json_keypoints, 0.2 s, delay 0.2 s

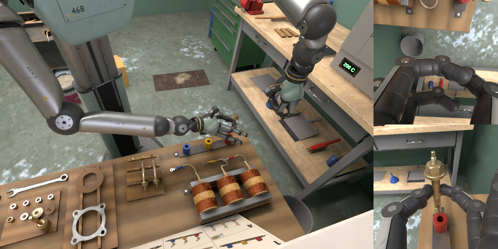R 534 262 139, 44 87 -24, 90 -44 2, 5, tips 0 -11 144, 23 87 141, 0 11 146, -23 87 141. L 655 321 256, 0 0 -100, -89 45 0, 18, tips 0 19 129, 23 22 97, 0 -17 131, -23 22 98. Base. Camera 778 -255 762, -45 46 -77, 69 72 3
{"right": {"points": [482.0, 157.7, 167.2, 523.2, 267.4, 138.6, 545.7, 256.2, 139.2], "thumb": [0.0, -11.5, 144.3], "index": [23.0, 87.5, 141.0], "middle": [0.0, 11.5, 146.1], "ring": [-23.0, 87.5, 141.0]}, "left": {"points": [654.9, 321.2, 375.6, 637.9, 329.8, 255.6, 671.8, 312.9, 255.6], "thumb": [0.0, 18.8, 128.8], "index": [23.0, 21.7, 97.3], "middle": [0.0, -16.8, 130.5], "ring": [-23.0, 21.7, 97.6]}, "base": [0.0, 0.0, 0.000]}

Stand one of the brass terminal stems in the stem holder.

{"right": {"points": [482.5, 152.7, 139.4, 526.1, 261.3, 110.9, 544.0, 252.4, 111.4], "thumb": [0.0, 8.2, 133.9], "index": [23.0, 89.7, 139.9], "middle": [0.0, -20.4, 127.5], "ring": [-23.0, 89.7, 139.9]}, "left": {"points": [654.8, 321.2, 375.5, 638.1, 329.9, 255.5, 671.6, 313.1, 255.5], "thumb": [0.0, 18.4, 128.3], "index": [23.0, 21.6, 98.0], "middle": [0.0, -16.8, 130.9], "ring": [-23.0, 21.7, 98.3]}, "base": [0.1, -0.1, 0.000]}
